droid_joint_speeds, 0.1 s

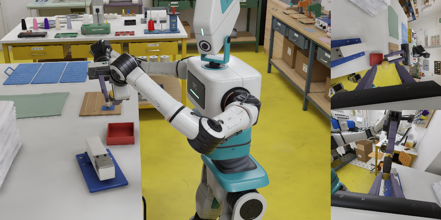R joints 82 37 -54 95 -60 69 -33, 467 10 230, -2 88 -47, 100 2 0, 26. L joints 98 47 -62 88 -49 82 54, 467 91 280, 2 -81 -58, 1 -58 81, 67. Torso joints 397. Base. Camera 646 1449 791, -23 -89 -39, -97 26 -1

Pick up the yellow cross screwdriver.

[0.00, 0.00, 0.00, 0.00, 0.00, 0.00, 0.00, 0.92, -0.12, -0.18, -0.11, 0.18, -0.19, -0.34, 0.12, 0.64, 0.000, 0.000, 0.000, 0.00]
